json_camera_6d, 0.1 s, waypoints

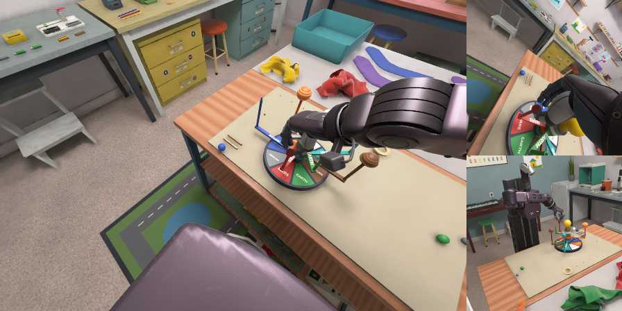R 131 -17 387, 0 53 85, -52 -72 45, 14, tips 13 26 104, 20 52 105, 5 53 105, -8 34 55, -18 33 50. Base. Camera 511, 0 -53 -85
{"arm": {"position": [0.131, -0.017, 0.387], "rotation": [-0.854, 0.444, -0.273, -0.521, -0.724, 0.453], "gripper": 0.014, "thumb": [0.013, 0.026, 0.104], "index": [0.020, 0.052, 0.105], "middle": [0.005, 0.053, 0.105], "ring": [-0.008, 0.034, 0.055], "little": [-0.018, 0.033, 0.050]}, "base": [0.000, 0.000, 0.000]}

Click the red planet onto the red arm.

{"arm": {"position": [0.131, -0.017, 0.387], "rotation": [-0.860, 0.433, -0.270, -0.510, -0.728, 0.457], "gripper": 0.002, "thumb": [0.013, 0.030, 0.105], "index": [0.020, 0.043, 0.106], "middle": [0.005, 0.045, 0.105], "ring": [-0.008, 0.034, 0.054], "little": [-0.018, 0.033, 0.050]}, "base": [0.000, 0.000, -0.001]}
